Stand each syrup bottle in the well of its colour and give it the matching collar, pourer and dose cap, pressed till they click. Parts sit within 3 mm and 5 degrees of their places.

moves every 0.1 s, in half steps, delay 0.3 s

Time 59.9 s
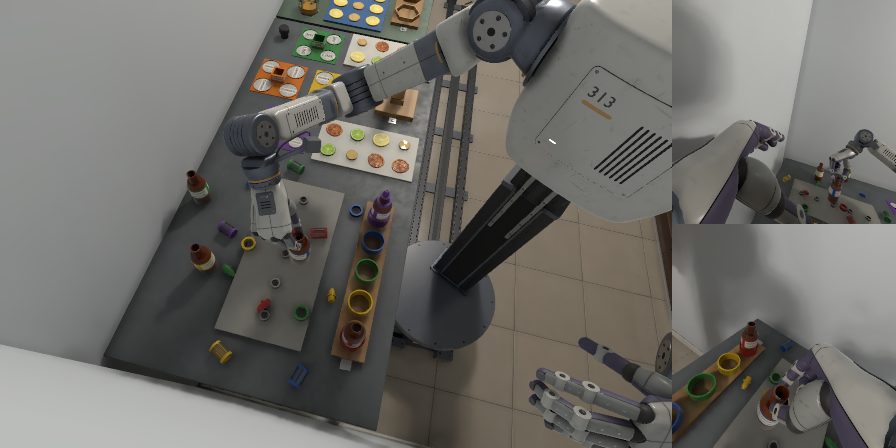C563 R490673330532595500500500400008t515530624i515561626m507545563r490542556l478542551e518656414 L572614265442552563581541541096t515511623i521396625m504396625r487395622l472397603e662666270

R613514537502474499500e556508541
R591514530500484497500e551506535
R564516519499492498500
R536524511
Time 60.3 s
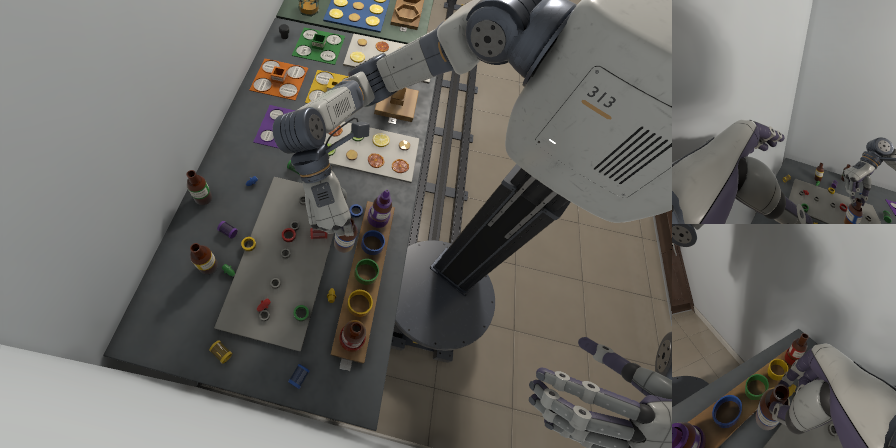C563 R515674339532595507522500402008t515530624i515561626m507545563r490542556l478542551e528658425 L572614265442552563581541541096t515511623i521396625m504396625r487395622l472397603e662666270

R515520505
R504512502
hold
R500500500
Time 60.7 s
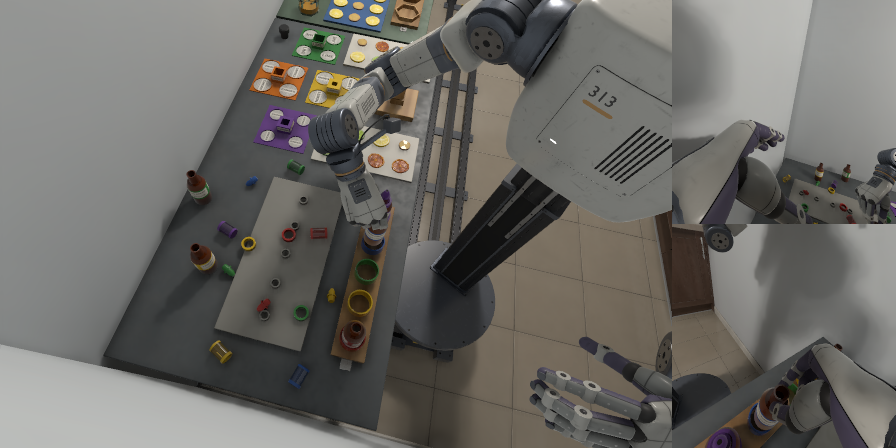C563 R530678344531595509529500404008t515530624i515561626m507545563r490542556l478542551e537658431 L572614265442552563581541541096t515511623i521396625m504396625r487395622l472397603e662666270

hold
R500500500
R500504500
R500510500
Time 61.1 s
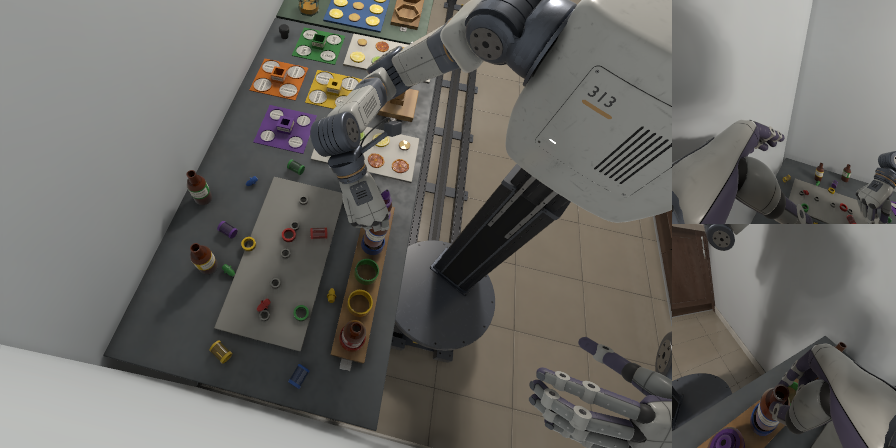C563 R530679344532594509529500404008t515530624i515561626m507545563r490542556l478542551e539659432 L572614265442552563581541541096t515511623i521396625m504396625r487395622l472397603e662666270

R500514500
R500514500501500502500
R500508500
hold
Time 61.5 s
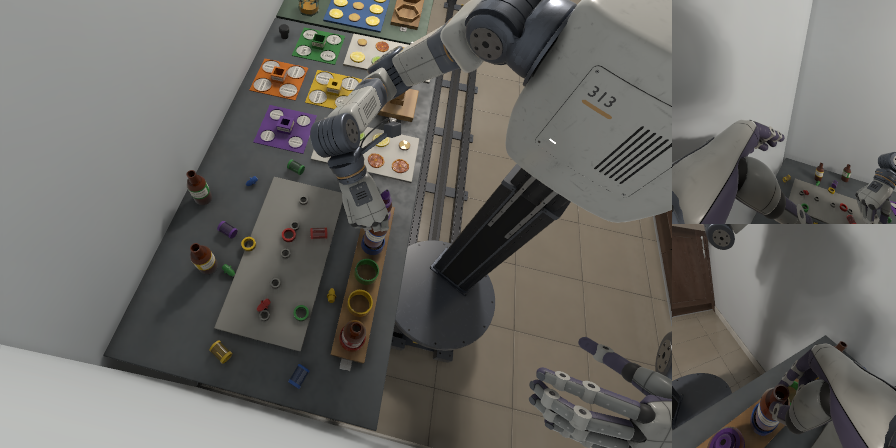C563 R530681344532594510529500404008t515530624i515561626m507545563r490542556l478542551e539659432 L572614265442552563581541541096t515511623i521396625m504396625r487395622l472397603e662666270

hold
R500510500
R500522500
R500528500
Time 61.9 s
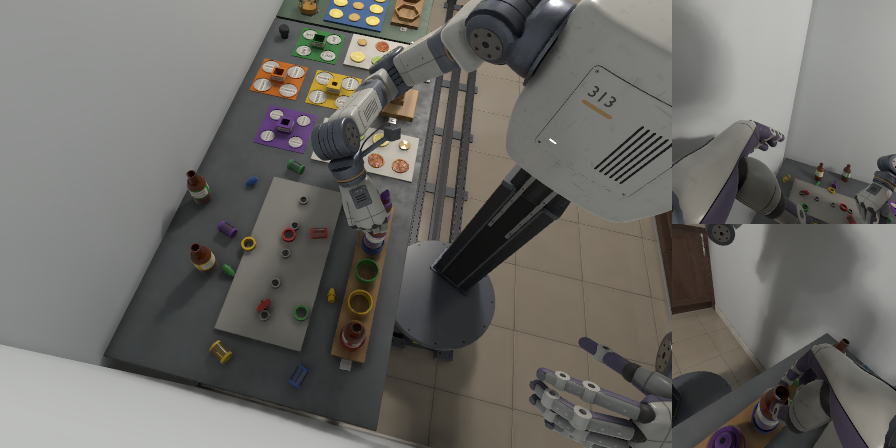C563 R530683344531594510529501404008t515530624i515561626m507545563r490542556l478542551e539659432 L572614265442552563581541541096t515511623i521396625m504396625r487395622l472397603e662666270

R500526500t502510498i502490497r500501500
R501516502t501503499i501497499
R501508502t500499500i500501500r500499500
Rt500497500i499503500r500499500
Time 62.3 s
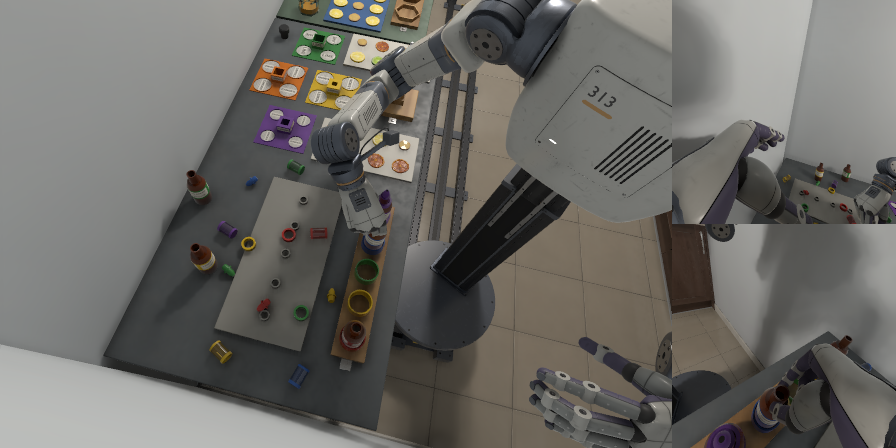C563 R530686344531595510529501404008t515530624i515561626m507545563r490542556l478542551e541659432 L572614265442552563581541541096t515511623i521396625m504396625r487395622l472397603e662666270

R500502500t500496500i499505500
Rt500493500i499509500m500500502r500499504l500499504
Rt500496500i500507500m500499507l500499503
Rt500499500i500503500m500499505r500499507l501498506
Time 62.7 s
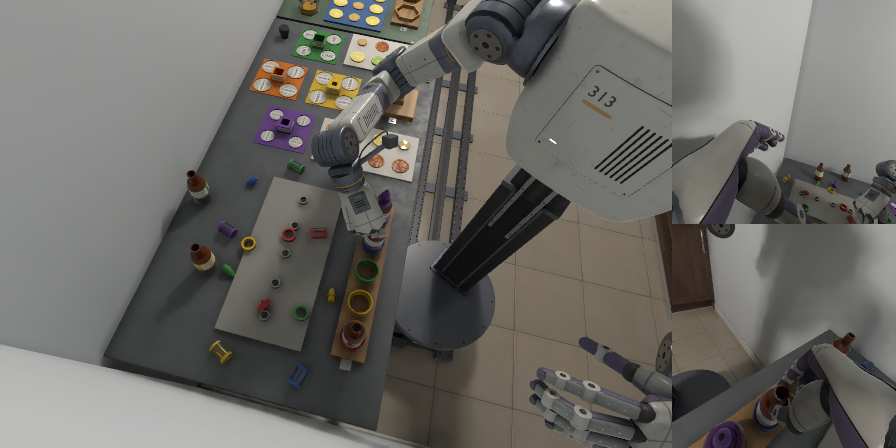C563 R530689345531595510529501404011t515528624i515562626m507545563r490542556l478542551e542659433 L572614265442552563581541541096t515511623i521396625m504396625r487395622l472397603e662666270

Rm499500506l500499503
R498486501m499500502r500499503l500500503
R494462502m500500502r500500502l500500502
R491446511500504500500t500493500i500507500m500500502r500500502e487492503
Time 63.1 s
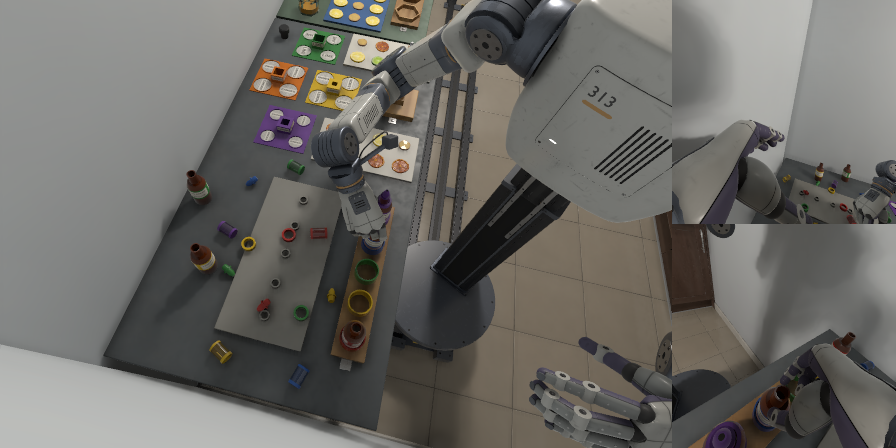C563 R530689344531595510529501404020t515522624i515570626m507544569r490540561l478540555e542659433 L572614265442552563581541541096t515511623i521396625m504396625r487395622l472397603e662666270

R487442525500508500500e497488515
R486456539500512500500m500500502r500500501l501500501
R484476546500512500500m500500502r500500501
R483504551498512501500
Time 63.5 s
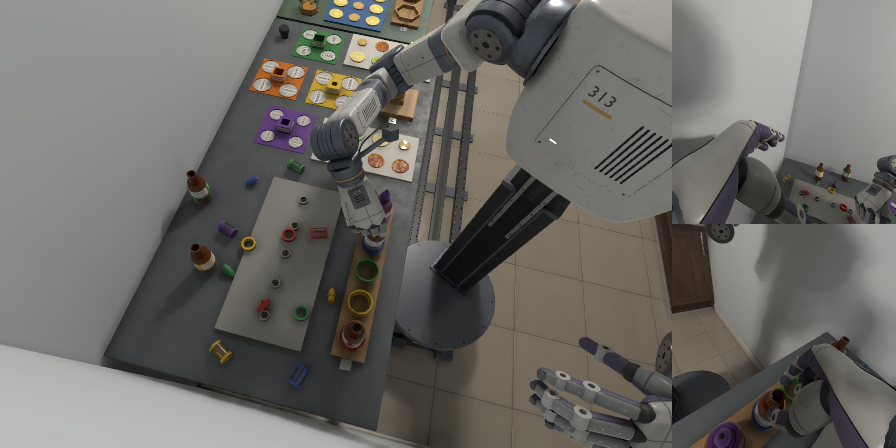C563 R529682345531595510528501404021t515522624i515572626m506543571r490540565l478540558e540658433 L572614265442552563581541541096t515511623i521396625m504396625r487395622l472397603e662666270

R479532558498516501500
R478560561500522500500
R480584559498524501500
R482596552500524503500
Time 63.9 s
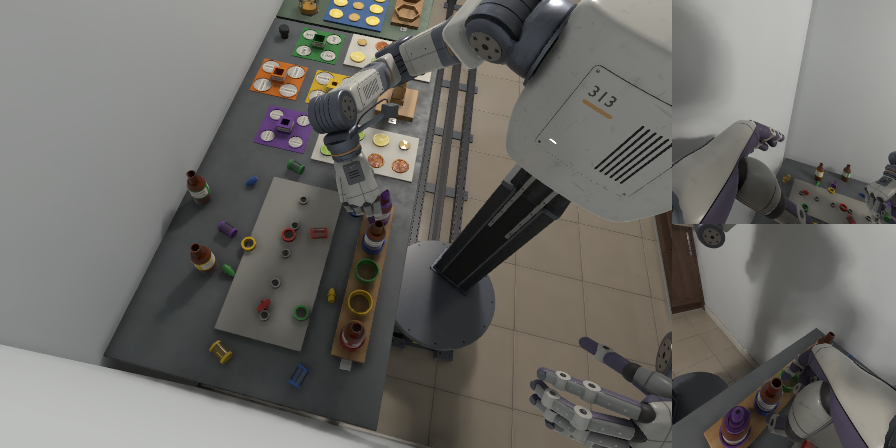C563 R526677354531595506520500402029t515516624i515577626m506544574r490540566l479540559e544655439 L572614265442552563581541541096t515511623i521396625m504396625r487395622l472397603e663666270

R484598546500524503500e572508498
R488586532500518503500e553512491
R496566517498510501500
R500542506
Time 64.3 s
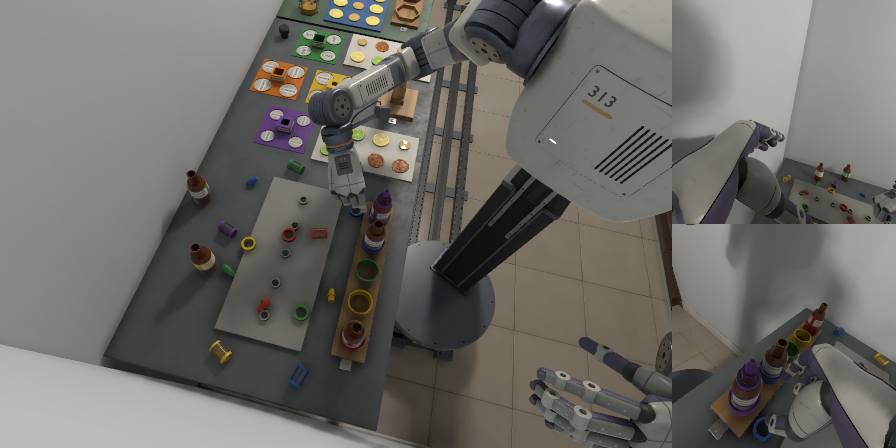C563 R522692365531595500504499400029t515516624i515577626m506544574r490540566l479540559e560654445 L572614265442552563581541541096t515511623i521396625m504396625r487395622l472397603e662666270

R501518502
hold
R500500500
hold
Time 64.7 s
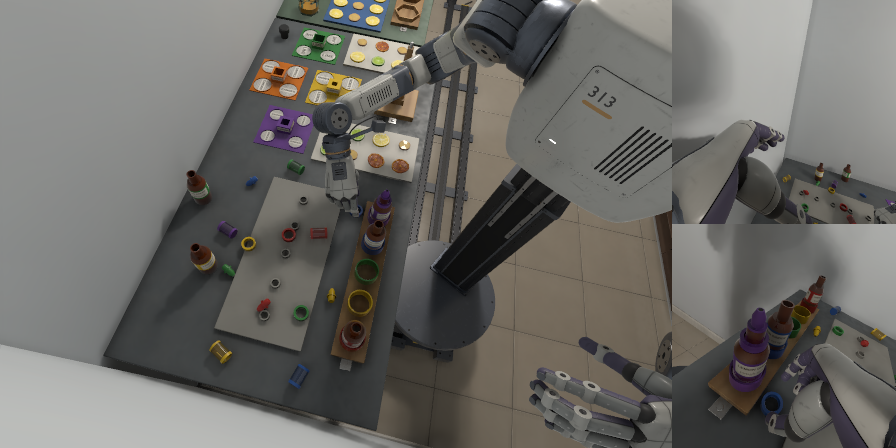C563 R520706370531595497495498400029t515516624i515577626m506544574r490540566l479540559e568656444 L572614265442552563581541541096t515511623i521396625m504396625r487395622l472397603e662666270

R500502500
R500516500
R502532499503500500500t500506500i500493499
R503538497
R502530499i500494500
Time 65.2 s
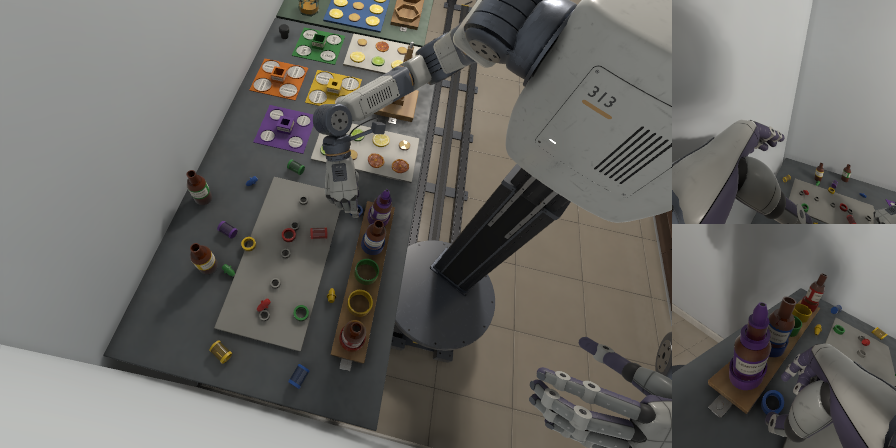C563 R520707370530595497496498400029t515516624i515577626m506544574r490540566l479540559e568656444 L572614265442552563581541541096t515511623i521396625m504396625r487395622l472397603e662666270

R502516499t500504500i500496500
Rt500504500i500496500
Rt500504500i500495500
R500502500t500501500i500499500
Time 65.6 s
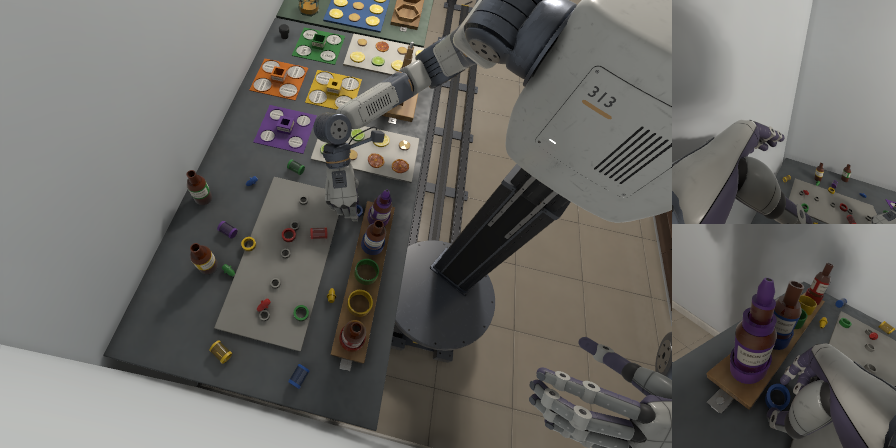C563 R521714370530595498496500400020t515522624i515571625m506544574r490540566l479540559e568657442 L572614265442552563581541541096t515511623i521396625m504396625r487395622l472397603e662666270

Rt501505499i501495499m500500499r500500499
Rt501510498i501491498m500500497r500500497l500500498
Rt501514497i502487497
R500484500i501488497m500500497r500500497l501500497
R502454499t500515497i501487497m500500497r500500497
R502420499500492500500t501512497i501489497m500500497r500500497l501500498
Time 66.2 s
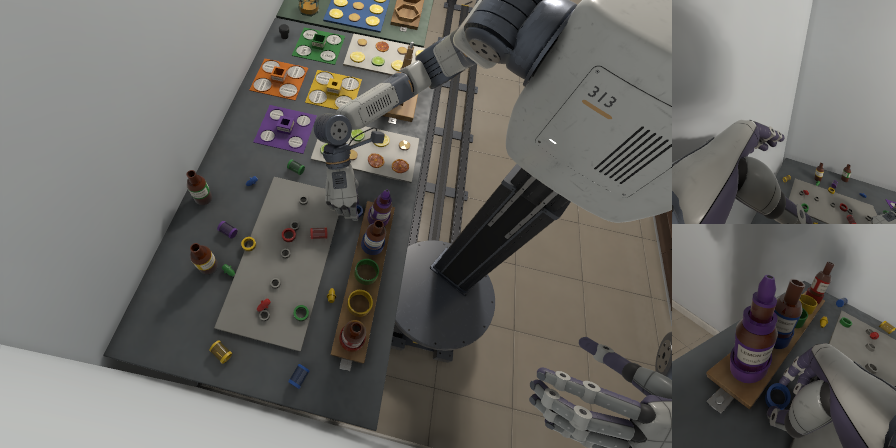C563 R521714370530595499496500400017t515523624i515567625m506544572r490540564l479540558e568657442 L572614265442552563581541541096t515511623i521396625m504396625r487395622l472397603e662666270

R502396496500482500500t501508498i501493498m500500497r500500497l500500498e462480520
R504392489502476499500t501507499m500500497r500500497l500500498e446482514
R506400479502476499500t501508498i501492498m500500497r500501498l500500498
R511420464500480497500t501510498i501491498m500500497r500501498l500501498
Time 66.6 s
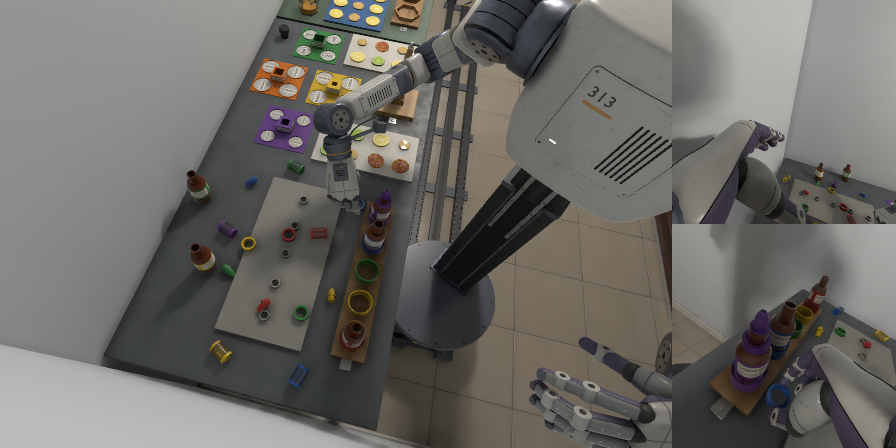C563 R521703370530595500499500400017t515524624i515567625m507544569r490540561l479540555e567655444 L572614265442552563581541541096t515511623i521396625m504396625r487395622l472397603e662666270

R518444450500482497500t501512498i501490498
R523462435502482499500t500510498i501491498m500501498r500501498l500501499
R529474420502478499500t500506499i501494499l500501499
R528480418500480500500i501493499m500501501r499502500
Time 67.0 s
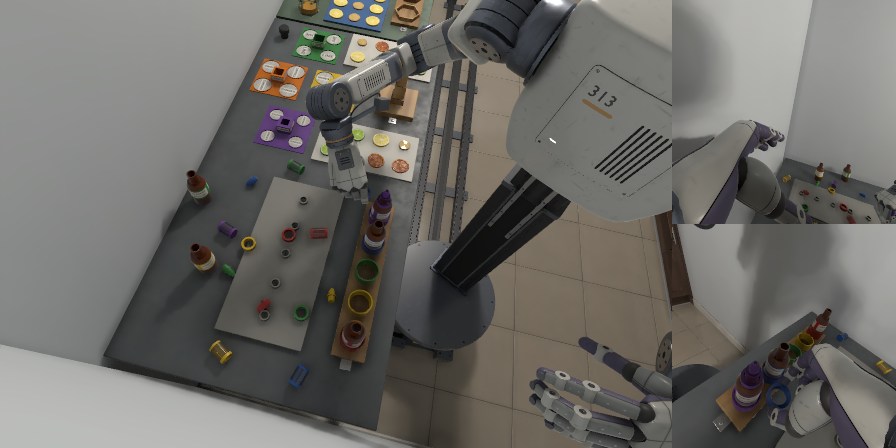C563 R523684364530595505514500401017t515524624i515568625m507544565r490540558l479540553e556652446 L572614265442552563581541541096t515511623i521396625m504396625r487395622l472397603e663666270

R524484430500486500500l500500501e449524446
R516494452499494498500t501507499i501492498m500500501
R510508475499498498500t501506499i501493498m500499501r500500501
R505514490
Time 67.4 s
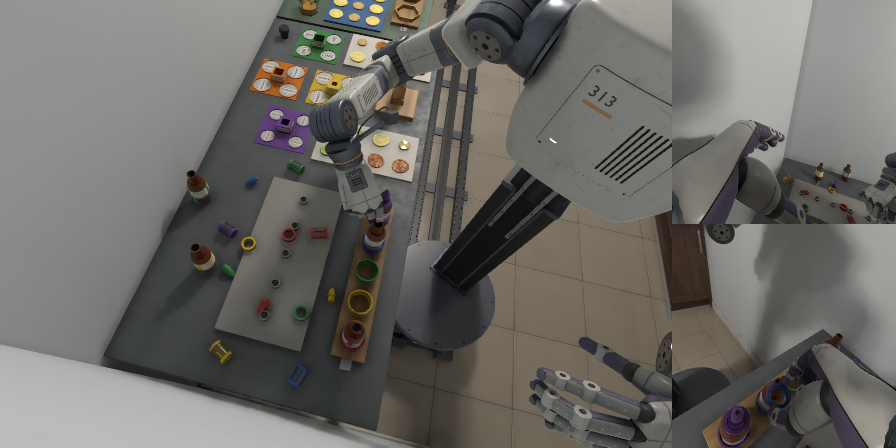C563 R528679349529595510528502404018t515524624i515568626m507545564r490542557l478541552e541655438 L572614265442552563581541541096t515511623i521396625m504396625r487395622l472397603e663666270

hold
R500504500t500507499
hold
hold
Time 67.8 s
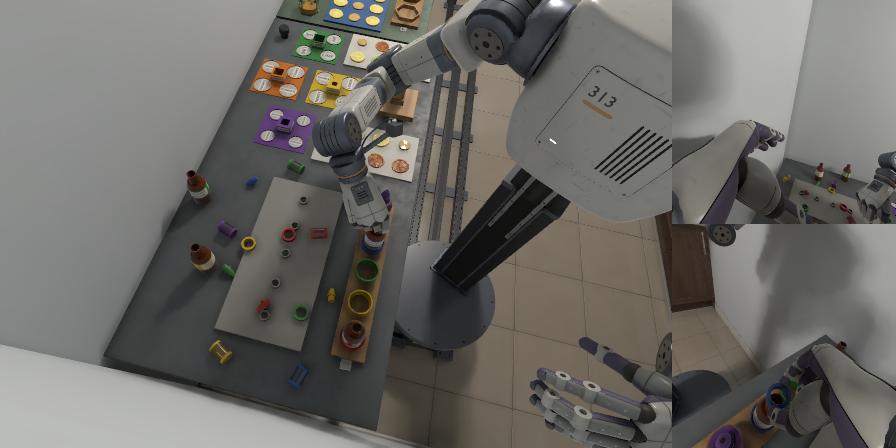C563 R530680344530595510530501405017t515524624i515568625m507544565r490542558l478541553e538658432 L572614265442552563581541541096t515511623i521396625m504396625r487395622l472397603e662666270

R500504500
R498510501501500502500
R498514501
R500516500
